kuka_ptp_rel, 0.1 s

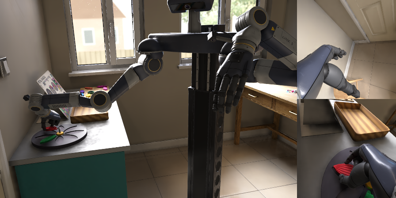R joints 31 62 34 31 -73 -92 130, 409 -675 45, 7 -39 -92, -98 -17 0, 18, tips 15 24 124, 15 69 125, 6 45 62, -10 42 56, -22 42 51. L joints 80 95 -47 116 91 -97 37, 394 297 344, 0 0 -100, -100 0 0, 96, tips 15 12 123, 21 -106 124, 4 -106 125, -13 -107 122, -28 -104 102. Torso joints 555. Base. Camera 1021 530 547, -75 -60 -28, -62 78 -4

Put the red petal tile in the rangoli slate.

R: PTP_REL {A1 0.24, A2 0.15, A3 -0.02, A4 -0.76, A5 0.00, A6 0.09, A7 0.30}
R: GRIP(2.7)
